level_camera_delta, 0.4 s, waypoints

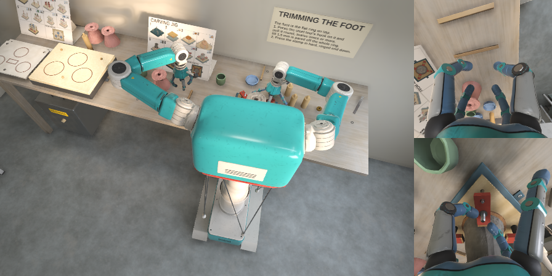R 345 1168 957, -8 100 -3, -32 -6 -95, 25, tips 0 -19 111, 93 0 111, 0 19 111, -96 0 109. L -133 1072 983, -1 100 0, 26 0 -97, 53, tips 0 33 123, 33 0 123, 0 -33 123, -33 0 123. Base. Camera 1256, 0 86 52, 100 0 0

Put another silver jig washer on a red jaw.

R543427496499510499502t500499500i503500497m500501500r500500500 L500500500500500500499t500500500i501500500m500500500r500500500 B500500500
